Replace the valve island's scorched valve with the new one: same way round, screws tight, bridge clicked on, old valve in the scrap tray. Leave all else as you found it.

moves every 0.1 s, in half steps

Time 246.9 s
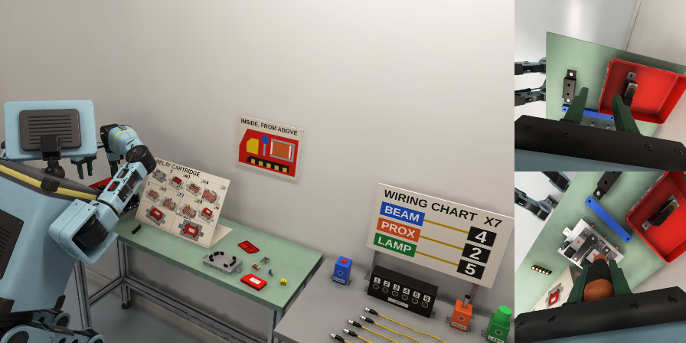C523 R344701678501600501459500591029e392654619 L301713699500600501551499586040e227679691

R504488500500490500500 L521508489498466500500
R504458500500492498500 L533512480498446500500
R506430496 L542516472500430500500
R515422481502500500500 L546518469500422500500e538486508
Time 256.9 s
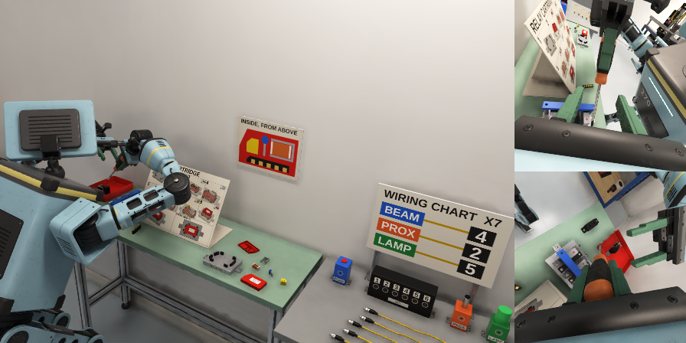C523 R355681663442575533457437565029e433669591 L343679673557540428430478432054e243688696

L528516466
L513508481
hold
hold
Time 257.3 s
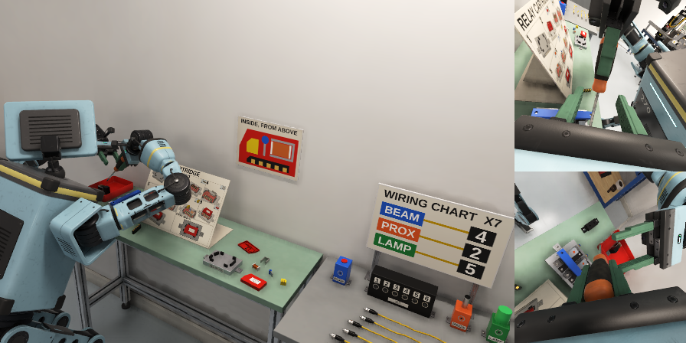C523 R355681663442575533457437565029e433669591 L346681670558539429431477432054e244688696

hold
hold
L508504492500500500492
L517510483
L524514475498502498500
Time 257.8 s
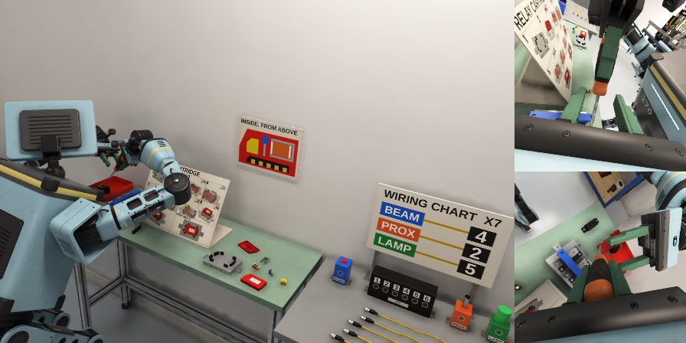C523 R355681663442575533457437565029e433669591 L348682667558539428430477432046e245689696

L524514473
L522514475
L517510481
L509506490
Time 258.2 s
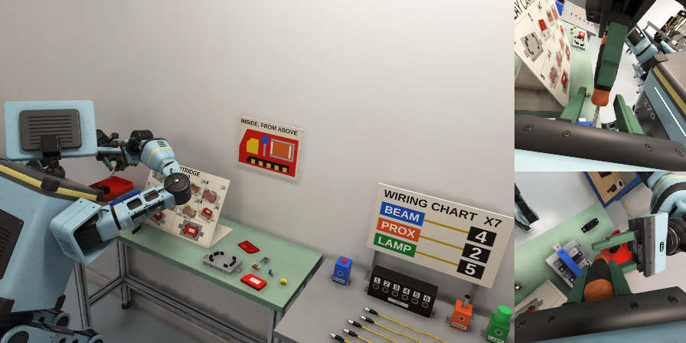C523 R355681663442575533457437565029e433669591 L353685662557538428430478432046e248690697

L502502496
hold
hold
L500500500500500500460
L500500500500500500460
L500500500500500500460
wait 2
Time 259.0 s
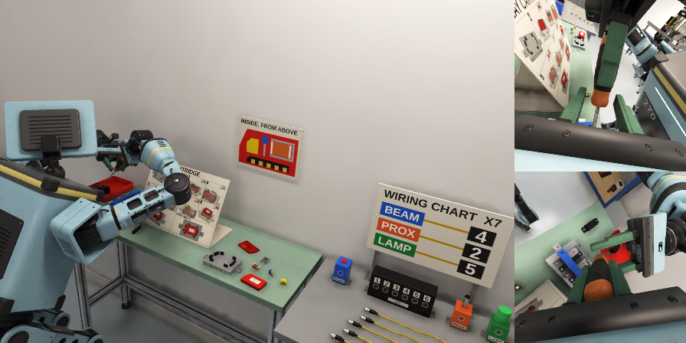C523 R355681663442575533457437565029e433669591 L353685662558538428430478432037e248690697

hold
L500500500500500500462
hold
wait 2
R500500500500500500527
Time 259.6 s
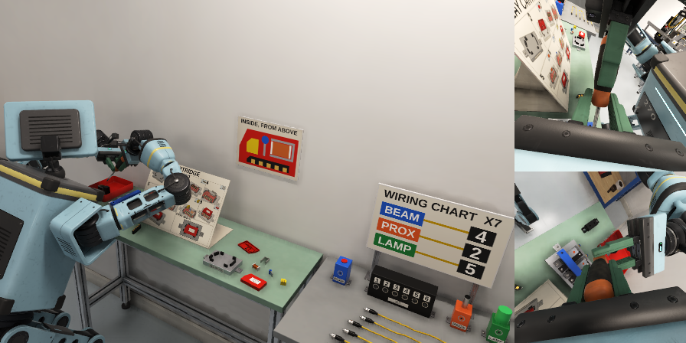C523 R355681663442574533457437565029e433669591 L353685662558538428430478432026e248690697

hold
hold
hold
hold
hold
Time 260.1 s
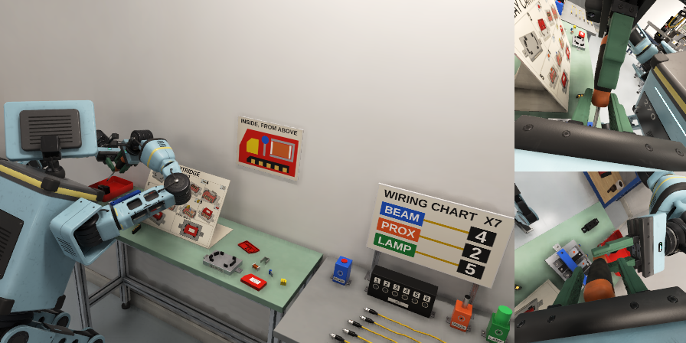C523 R355681663442574533457437565056e433669591 L353685662558538428430478432026e248690697

R506492496
R517478491
R531460484
R544444475
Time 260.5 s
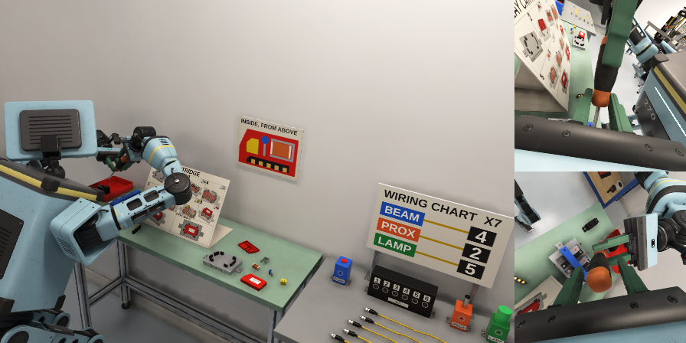C523 R360674660442574533457437565056e434668588 L353685662558538428430478432026e248690697

R558444465500500500504e514482459 L498502500506502496500
R571456458 L496506500519510489500
R583482451 L492510498535520482500
R593510445 L490514497552530475500
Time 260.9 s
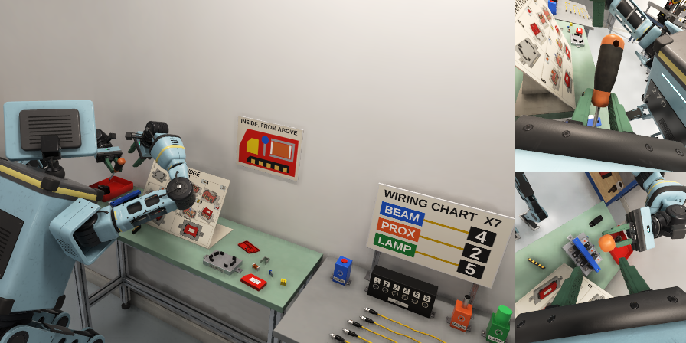C523 R376667650442574534457437565060e439667577 L351686662554546430422497438026e249690697

R598528444 L488516497560538469500e514484501
R598532442e529536418 L486518497562546468500e516484501
R596532442 L484518497560550469500e522484499
R596532442 L482518497560554471500
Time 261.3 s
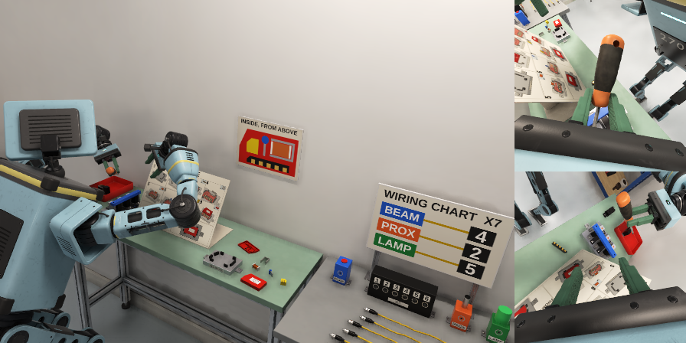C523 R397674638442574534457437565060e445675559 L348690662544565438411539477026e253687697

R594532443500500500500 L484520499558556475500
R587528447 L484520499553558477500
R571522458 L484516499551562479500
R550516473 L482516499549566481500
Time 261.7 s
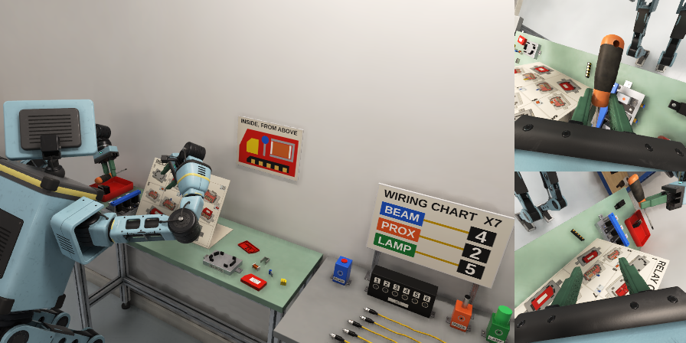C523 R415680627442574534457437564060e447681545 L345694661531581451422551535026e258685697

R529510484 L482516499547570483500
L482516499543572487500e526488498
L484516499541574490500e530484496
L484516501539576492500e528486496
